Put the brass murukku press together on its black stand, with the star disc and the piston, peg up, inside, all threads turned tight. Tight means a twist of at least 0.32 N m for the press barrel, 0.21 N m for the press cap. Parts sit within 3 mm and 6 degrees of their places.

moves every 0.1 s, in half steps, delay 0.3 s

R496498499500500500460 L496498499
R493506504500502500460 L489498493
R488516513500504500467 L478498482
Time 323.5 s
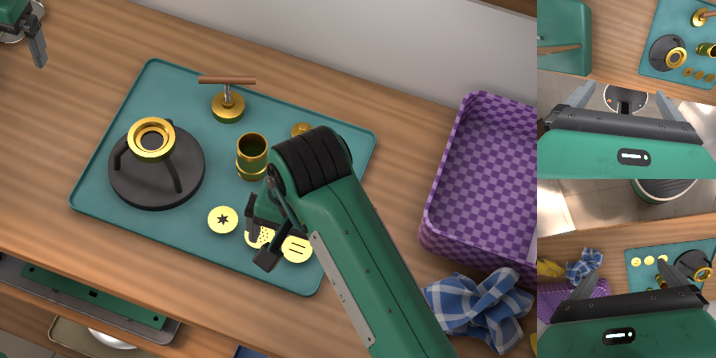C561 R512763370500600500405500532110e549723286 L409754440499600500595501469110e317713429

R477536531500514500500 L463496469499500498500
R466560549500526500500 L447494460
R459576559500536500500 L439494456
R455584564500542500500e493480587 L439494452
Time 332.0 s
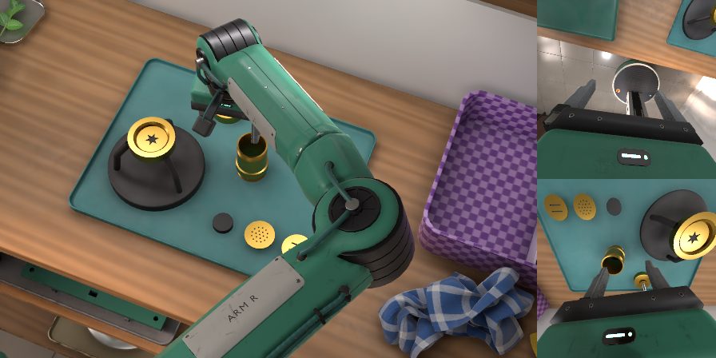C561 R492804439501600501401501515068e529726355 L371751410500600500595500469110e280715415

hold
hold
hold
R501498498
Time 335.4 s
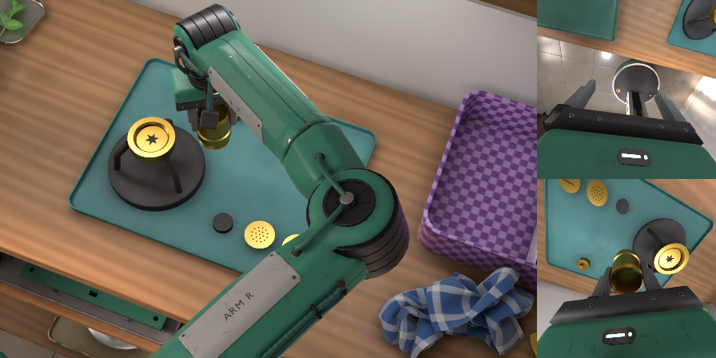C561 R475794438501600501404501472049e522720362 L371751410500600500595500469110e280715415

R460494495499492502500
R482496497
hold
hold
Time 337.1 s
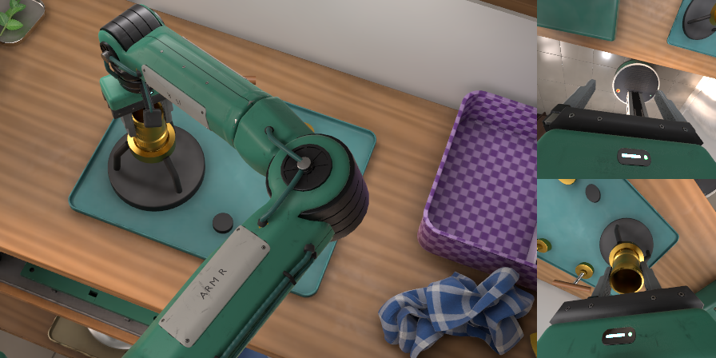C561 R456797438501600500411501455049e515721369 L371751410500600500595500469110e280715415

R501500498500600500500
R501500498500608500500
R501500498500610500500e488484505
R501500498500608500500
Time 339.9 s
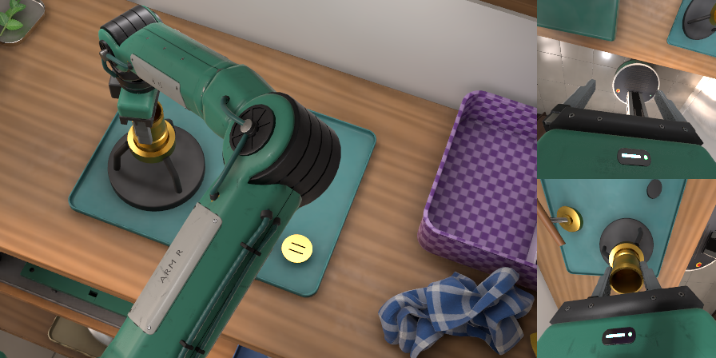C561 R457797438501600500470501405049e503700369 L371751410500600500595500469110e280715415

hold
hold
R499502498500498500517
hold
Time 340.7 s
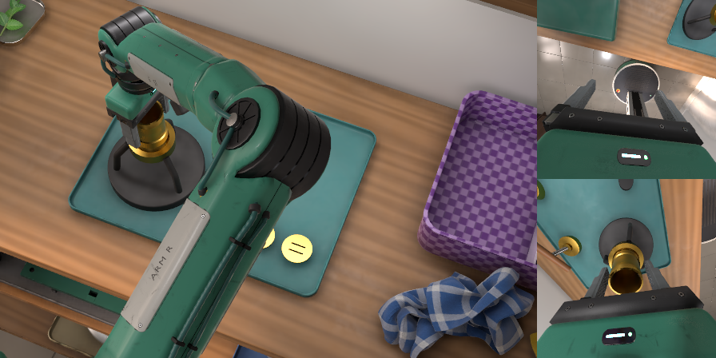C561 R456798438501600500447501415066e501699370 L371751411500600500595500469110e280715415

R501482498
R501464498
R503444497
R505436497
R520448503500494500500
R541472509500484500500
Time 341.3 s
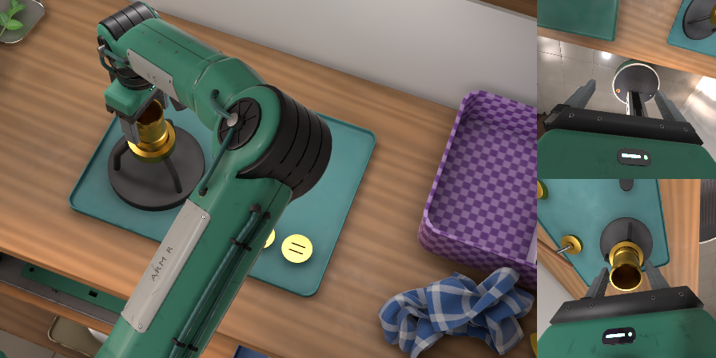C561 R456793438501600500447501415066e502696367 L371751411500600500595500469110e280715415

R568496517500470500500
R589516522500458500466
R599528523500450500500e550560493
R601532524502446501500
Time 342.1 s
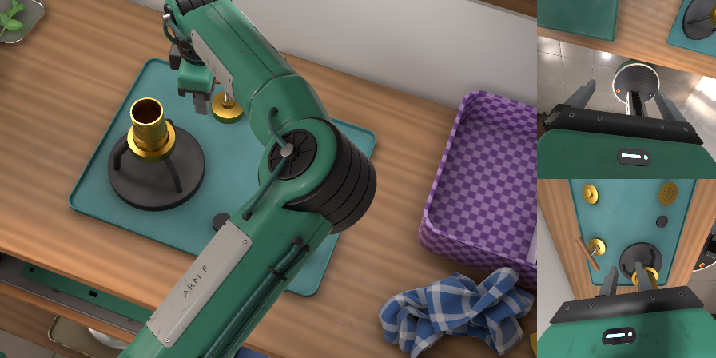C561 R484790446500600501492501400032e517708362 L371751411500600500595500469110e280715415

R590554521500446500500
R583560521502446501500
R564562516502456499500
R543558510502468499500
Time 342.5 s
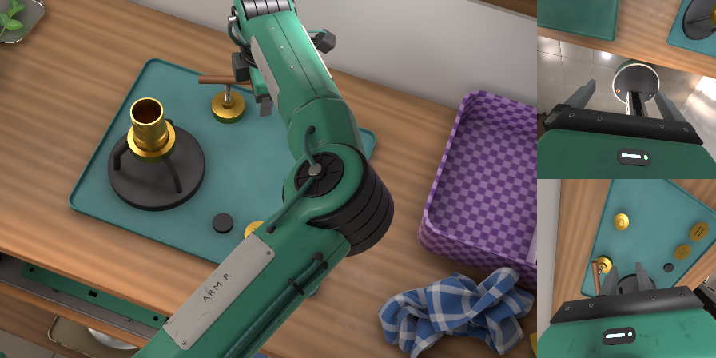C561 R506801451501600500533500406032e521721363 L371751410500600500595500469110e280715415

R520544503502480499500
R508528500
R502512501501498498500
hold
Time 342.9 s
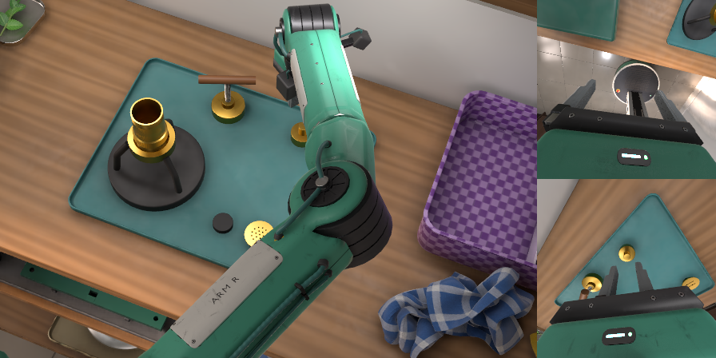C561 R519814455501600500560500420032e522731365 L371751410500600500595500469110e280715415

R497498497500500500500
hold
hold
hold
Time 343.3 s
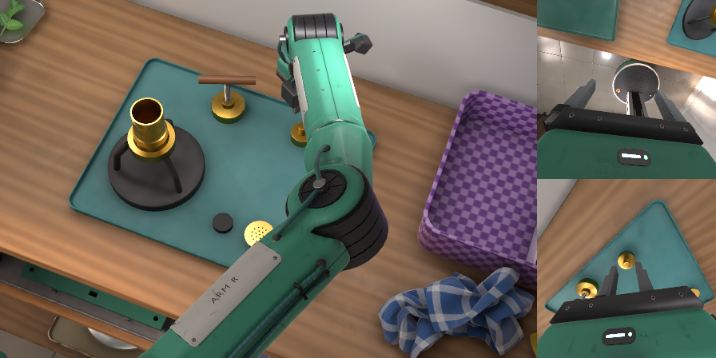C561 R519817455501600501562500421032e521733365 L371751410500600500595500469110e280715415

R495514496
R491530493
R493534494
R499526496
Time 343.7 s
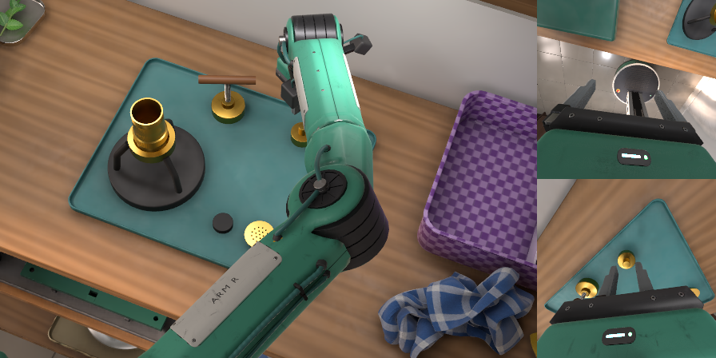C561 R519818455501600501561500421032e521733366 L371751410500600500595500469110e280715415

R501512496
R499502498
R499498498
R499498498500500500477
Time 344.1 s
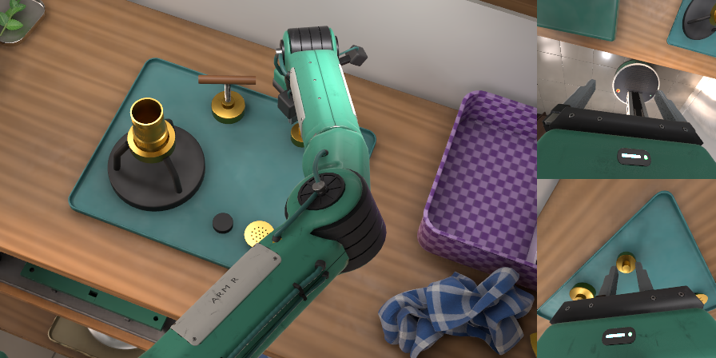C561 R518824454501600501561500421032e521736366 L371751410500600500595500469110e280715415

Re492498508
hold
hold
hold
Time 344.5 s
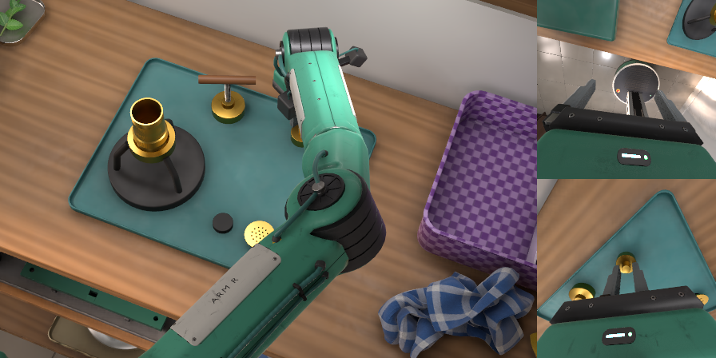C561 R518824454501600500561500421015e521735366 L371751410500600500595500469110e280715415

R501498498500500500493
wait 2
R499482498
R499460498500496500500
R494426498502482501500
R487402494500468500500
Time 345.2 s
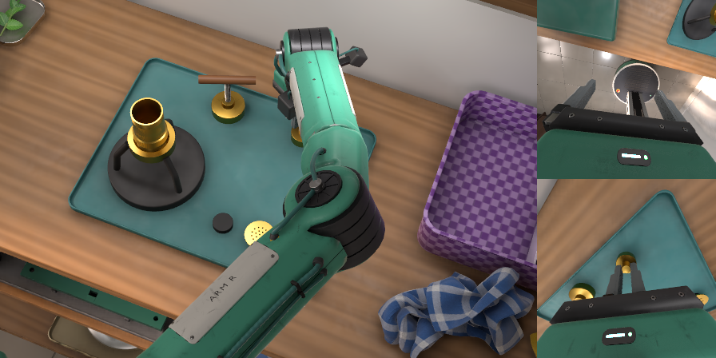C561 R518824454501600500561500421015e521735366 L371751410500600500595500469110e280715415

R473388493500458500500
R458392488500452500500
R442400484500450500500
R427410480500448500500
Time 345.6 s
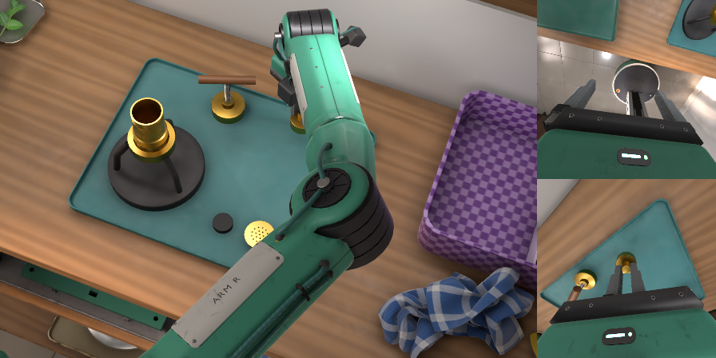C561 R516807454501600501574500433015e523725363 L371751410500600500595500469110e280715415

R411424478500448500500e486456498
R401438475498448499500
R395452473498448499500
R392464470499448502500
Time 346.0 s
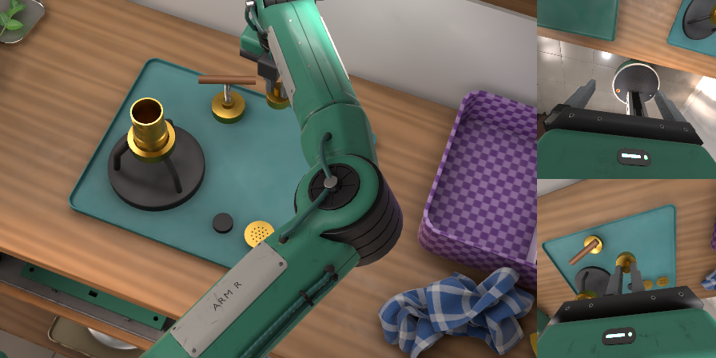C561 R502787450501600501594499466015e522714359 L371751410500600500595500469110e280715415

R390474470499448502500
R392480470500450500500
R402488473500460500500e468488524
R417494477499470502500e471490521
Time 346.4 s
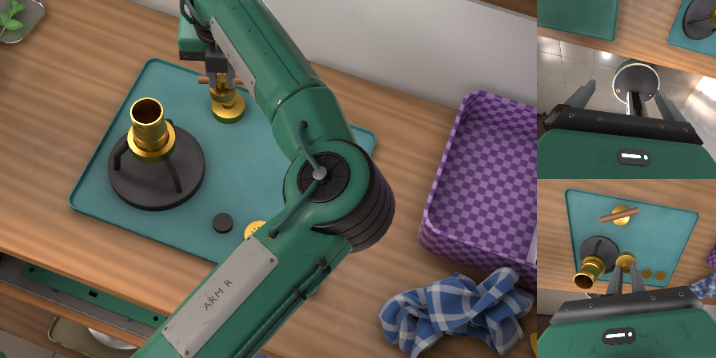C561 R479777444501600501600499505015e518708361 L371751410500600500595500469110e280715415

R445496483499482502500
R468498489500492500500
R487498494
hold
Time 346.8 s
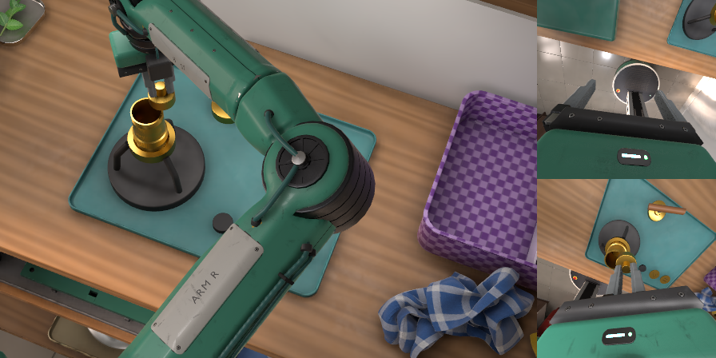C561 R459776439501600501594499533015e513706364 L371751410500600500595500469110e280715415

hold
hold
hold
R502508494
R502520492
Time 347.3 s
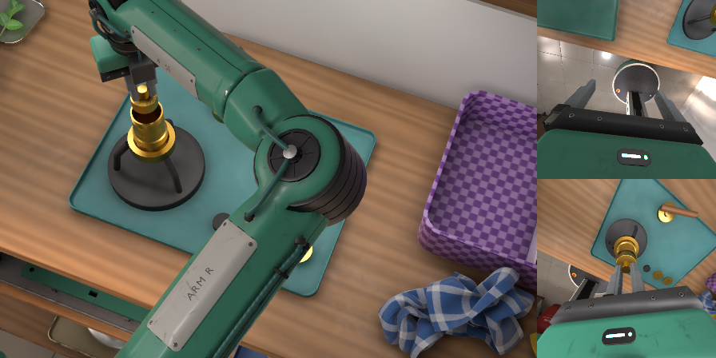C561 R456776439501600501594499534015e512705365 L371751410500600500595500469110e280715415

R502528494499500502500
R501532496
R501534498
R501532498
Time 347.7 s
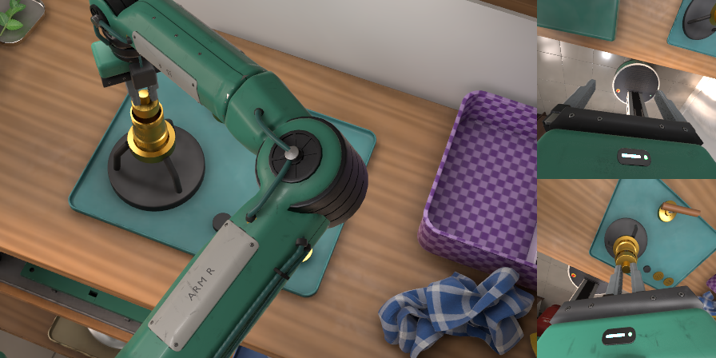C561 R457780438501600501594499534015e513707365 L371751410500600500595500469110e280715415

R499532498
R499530498
R501524498
R501518498
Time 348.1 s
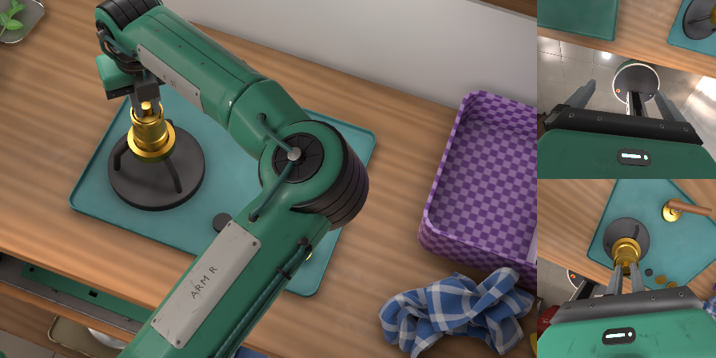C561 R457788438501600500594499534015e513711367 L371751410500600500595500469110e280715415

R501512498
R501510498
hold
hold
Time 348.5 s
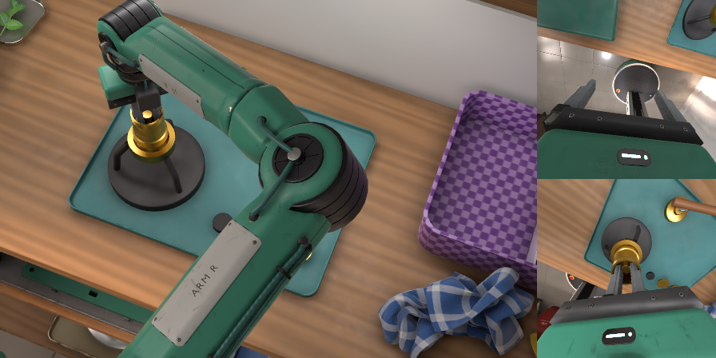C561 R457793438501600500594499534015e513714368 L371751410500600500595500469110e280715415

hold
R501498498500500500510
R501498498500500500503
hold
R502498494
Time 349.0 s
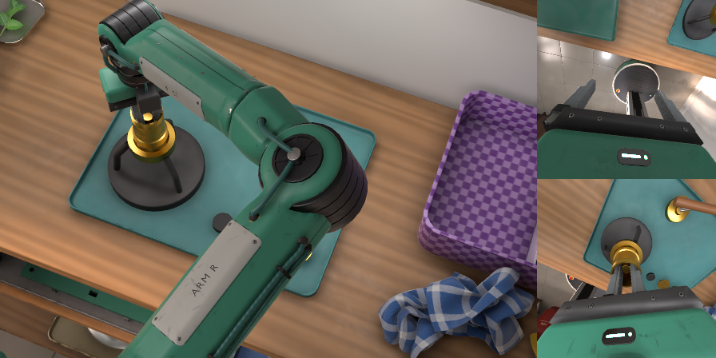C561 R457794438501600500594499534015e513714368 L371751410500600500595500469110e280715415

hold
hold
hold
hold
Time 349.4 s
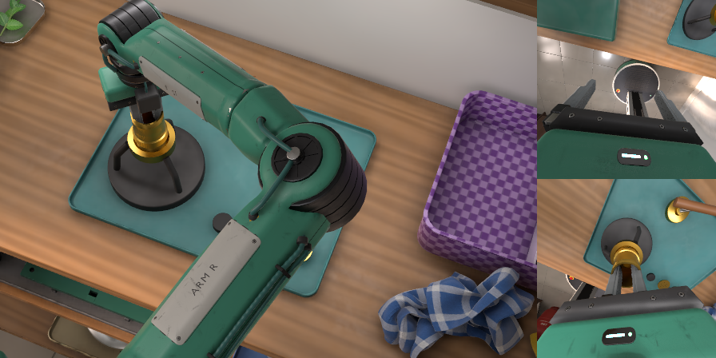C561 R456794438501600500594499534018e513714368 L371751411500600500595500469110e280715415

R501482496
R501466496
R503444497500496500500e496472493
R506438500500492500500
R519454514501480498500
R533484530500466500518
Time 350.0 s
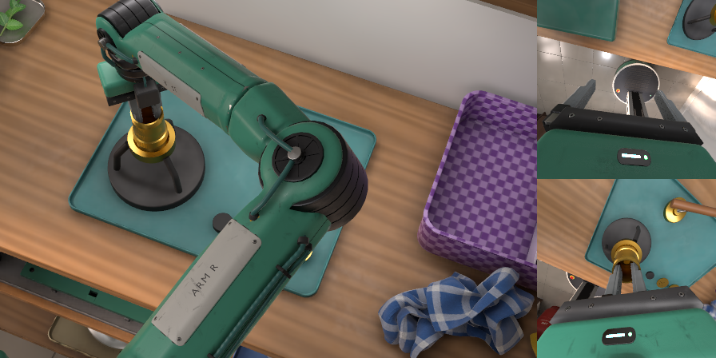C561 R457788438500600500593499535018e513711367 L371751411500600500595500469110e280715415

R549510549500448500500
R560526560500434500500
R565534564500428500500
R565536566501426498500
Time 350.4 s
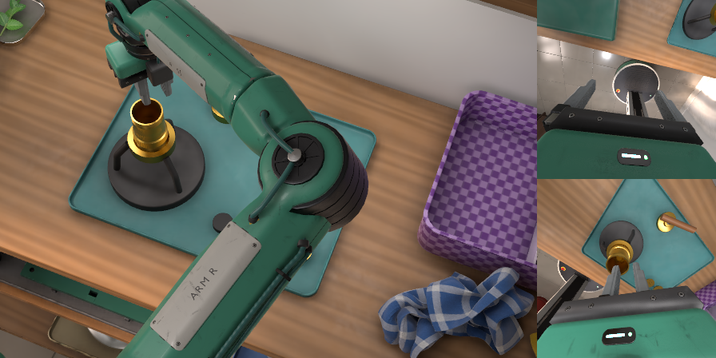C561 R463782445501600501581499558036e513712367 L371751410500600500595500469110e280715415

R565538564502426499500
R562542561502428501500
R551544549502438501500
R537544537502450499500
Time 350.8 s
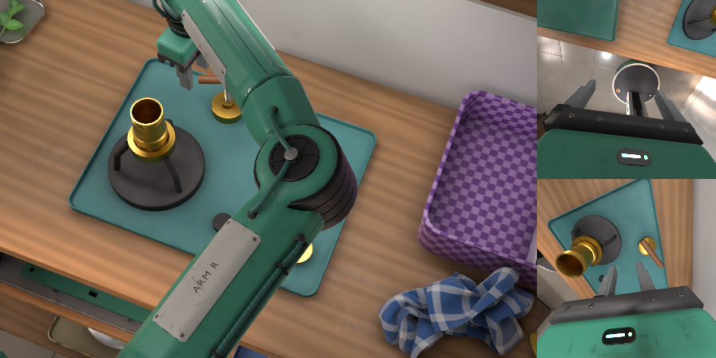C561 R478790460501600500538500592036e511723373 L371751410500600500595500469110e280715415

R521534520502468499500
R507524506501484498500
R501512498
hold
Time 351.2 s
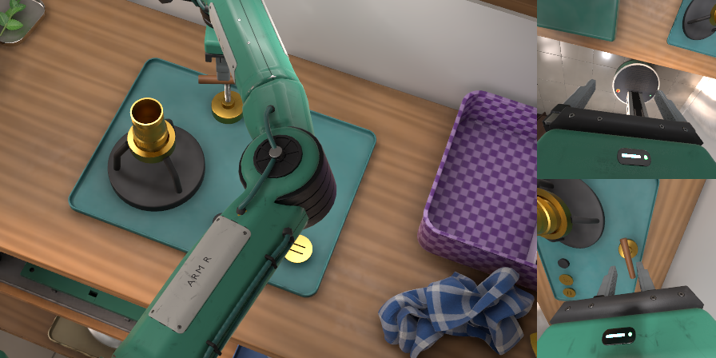C561 R486800468500600500502500600036e507732377 L371751411500600500595500469110e280715415

hold
R501498498
hold
hold
R499512498
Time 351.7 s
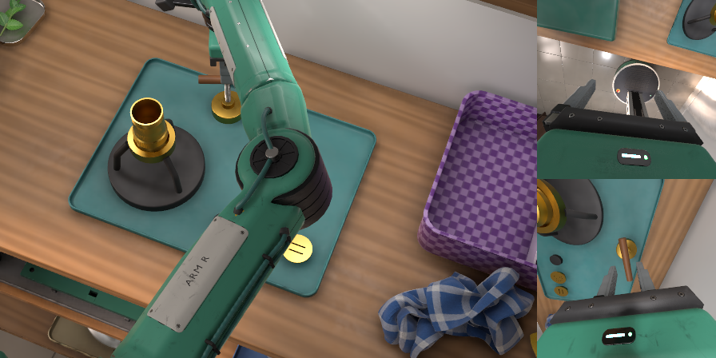C561 R486801469501600500499500600036e506733378 L371751410500600500595500469110e280715415

R499530498
R501554496502502501500
R501570496e491534510
R501568496
R499554498500500500500
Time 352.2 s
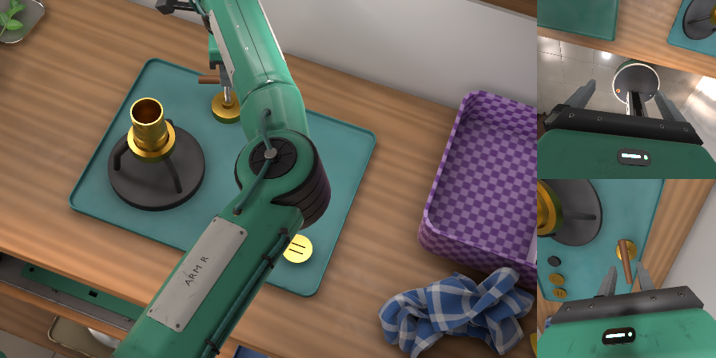C561 R486806469501600500500500600036e506737378 L371751410500600500595500469110e280715415

R501536498
R501520496
R501506498
hold
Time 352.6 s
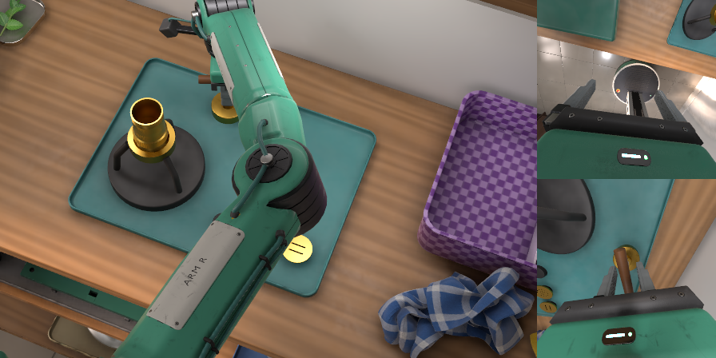C561 R486820468501600500500500600036e504743379 L371751411500600500595500469110e280715415

hold
R499498496500500500473
hold
hold
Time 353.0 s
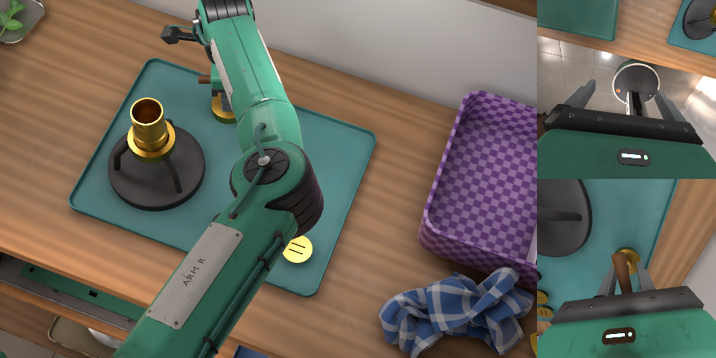C561 R486822469501600500500500600036e504743380 L371751410500600500595500469110e280715415

R501498498
hold
R501498498502500501494
hold
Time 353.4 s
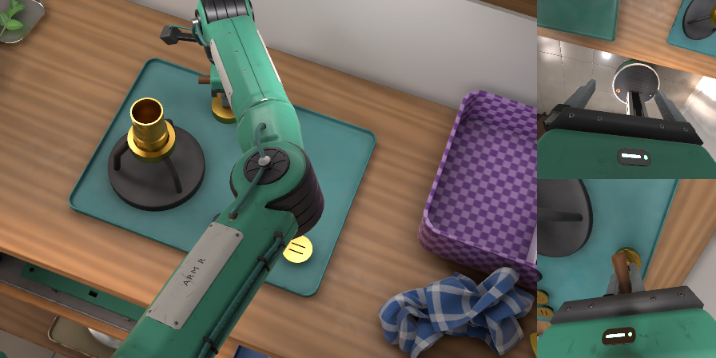C561 R486822468501600500500500600014e504743379 L371751410500600500595500469110e280715415

hold
R501482498500500500500
R501460498
R499428498
R496400493
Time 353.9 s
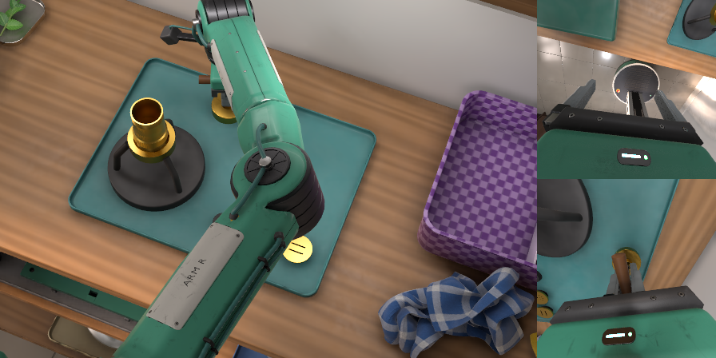C561 R486822468501600501500499600014e505743379 L371751410500600500595500469110e280715415

R493386488
R488382484
R478388475
R466394464
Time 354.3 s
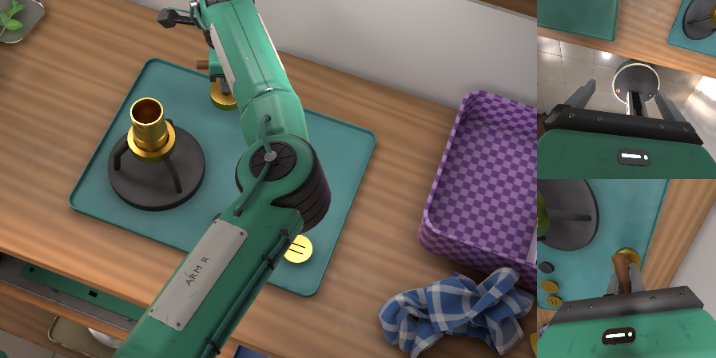C561 R485805468501600501500499600014e507733377 L371751411500600500595500469110e280715415

R454412450e510442478
R440434438
R429460427
R424480421
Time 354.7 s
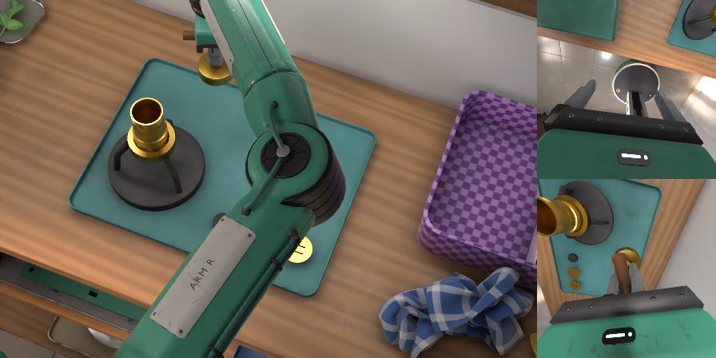C561 R479782462501600501500499600014e510719372 L371751411500600500595500469110e280715415

R431492425
R442496438
R460496456
R476496473
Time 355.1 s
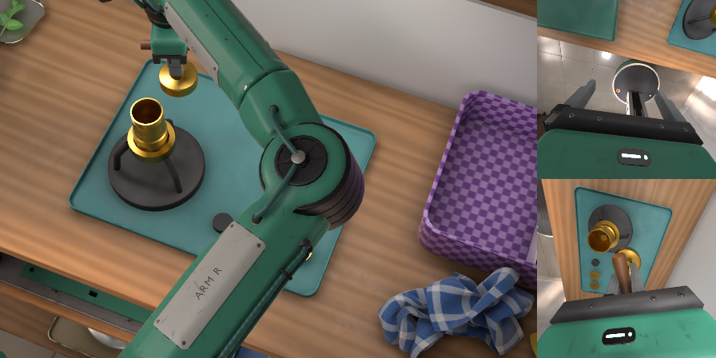C561 R464775446501600501500499600014e514713367 L371751410500600500595500469110e280715415

R487498486
hold
hold
hold
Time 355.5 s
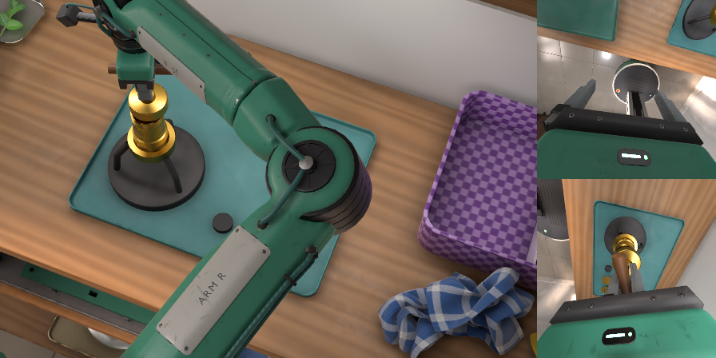C561 R457775438501600501501499600014e515711366 L371751410500600500595500469110e280715415

hold
R499506498
R499514498
R499516498
R501514498
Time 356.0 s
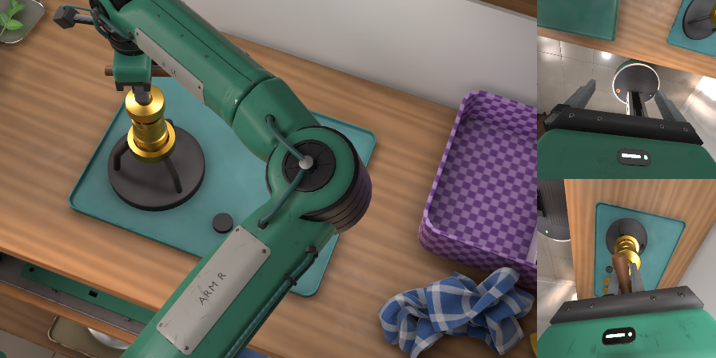C561 R456775438501600501501499600014e515712366 L371751410500600500595500469110e280715415

R501512496
R501510496e497502503
hold
hold
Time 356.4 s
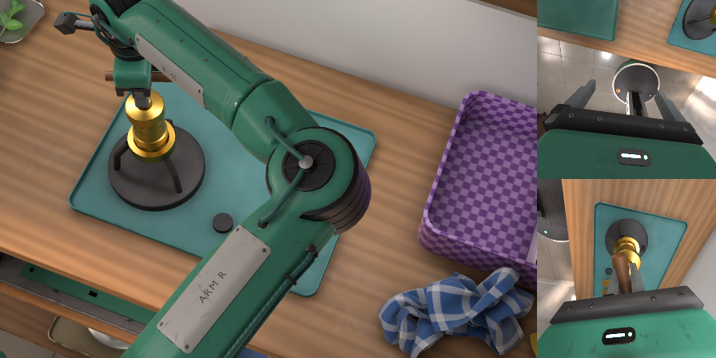C561 R456779438501600500501500600014e515714366 L371751411500600500595500469110e280715415

R499500498500546500500
R499500498500592500500
R499500498500608500500e489480501
R499500496500608500500
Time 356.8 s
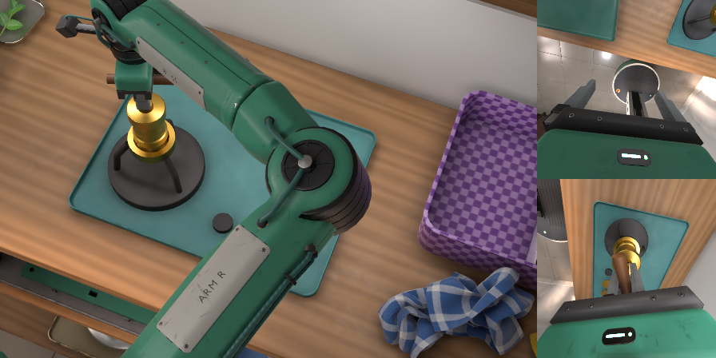C561 R456780438501600500505500600014e515713366 L371751410500600500595500469110e280715415

R499500496500608500500
R499500496500610500500
R499500496500610500500e485478502
R499500496500610500500
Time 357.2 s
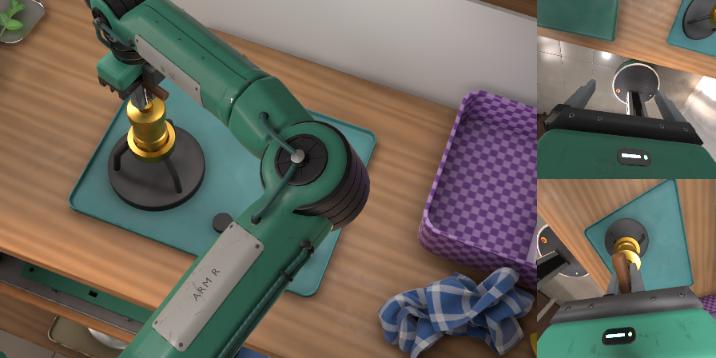C561 R456780438501600501576499565014e513708366 L371751410500600500595500469110e280715415

R499500496500610500500
R499500496498610499500e481476503
R497500495498610499500
R497502495498610499500
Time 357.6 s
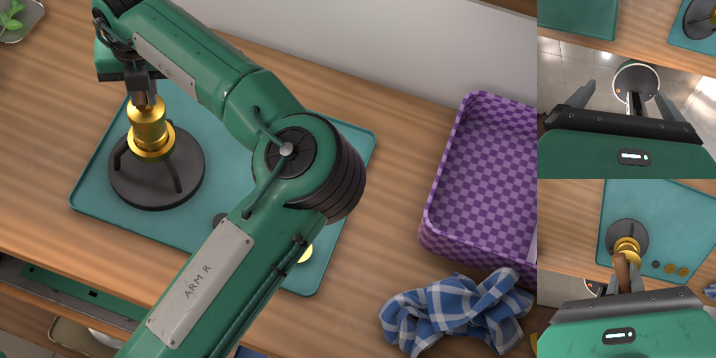C561 R456780438500600501599500487014e511703365 L371751410500600500595500469110e280715415

R497502495500608500500
R497502495501608498500e472470503
R497502495498610499500
R497502495498602499500e486492505
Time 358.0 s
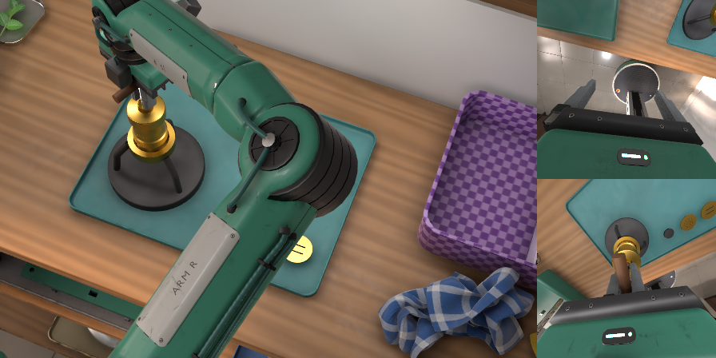C561 R456780438500600501557500418014e507697365 L371751410500600500595500469110e280715415

R499502498501562498500
R499500498501520498500e500510506
hold
hold
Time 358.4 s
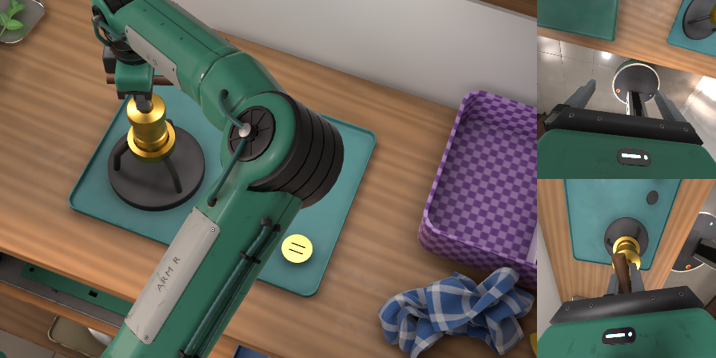C561 R456780438500600501484501401014e504693364 L371751410500600500595500469110e280715415

R497502497500500500540
R497502497500500500540
R499500496501498498539
hold
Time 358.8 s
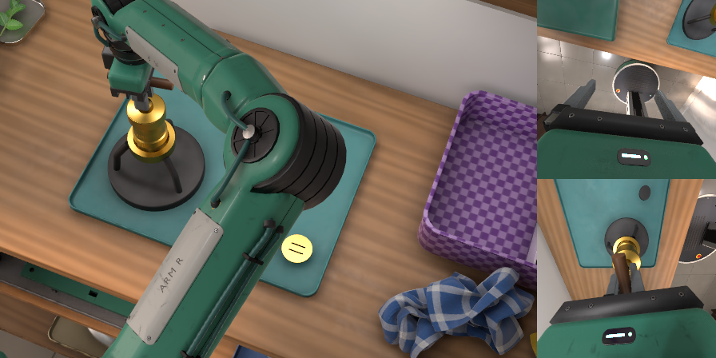C561 R456780438501600501480501402016e505694364 L371751410500600500595500469110e280715415

R502498499500500500500
R502498499
R504498495500498500534
R511496476500496500500
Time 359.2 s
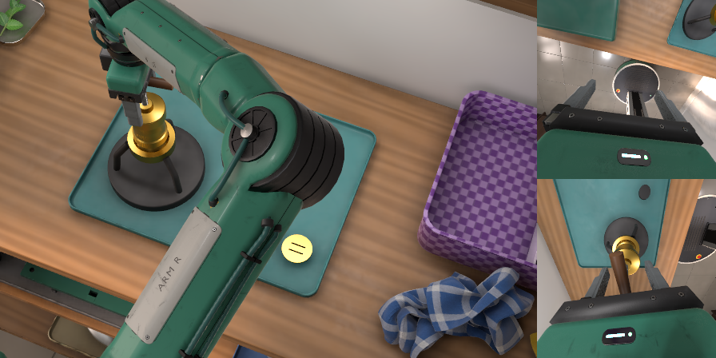C561 R456781438501600501480501402066e504694365 L371751410500600500595500469110e280715415

R525494455500492500500
R539494449500486500500
R546498446500480500500
R535498435500476500500
